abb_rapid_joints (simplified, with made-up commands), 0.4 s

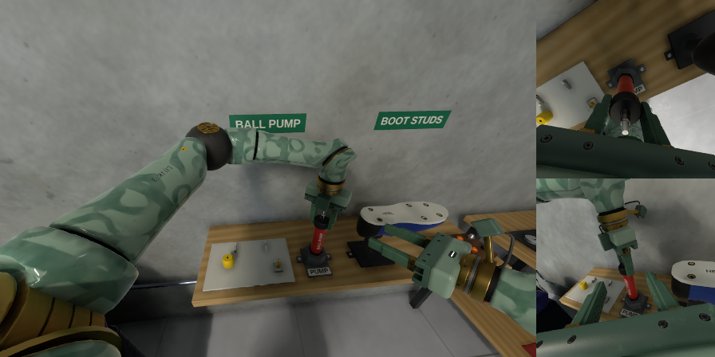R joints 53 31 -42 109 -112 50 -38, 540 1 249, 32 92 -23, 94 -33 0, 60. L joints 112 24 -109 76 -105 95 -159, 586 147 176, -1 0 -100, 1 -100 0, 42. Torso joints 263. Head 35 31. Camera 171 52 562, 70 49 -51, 58 -82 0
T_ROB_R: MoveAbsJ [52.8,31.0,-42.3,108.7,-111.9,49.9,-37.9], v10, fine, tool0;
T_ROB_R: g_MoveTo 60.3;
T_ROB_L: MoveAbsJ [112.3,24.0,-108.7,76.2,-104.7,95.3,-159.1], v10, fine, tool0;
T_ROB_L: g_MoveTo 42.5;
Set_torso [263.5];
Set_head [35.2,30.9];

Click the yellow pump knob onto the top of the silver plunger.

T_ROB_L: MoveAbsJ [112.5,23.8,-108.7,75.9,-104.6,95.5,-160.0], v10, fine, tool0;
T_ROB_L: g_MoveTo 55.5;
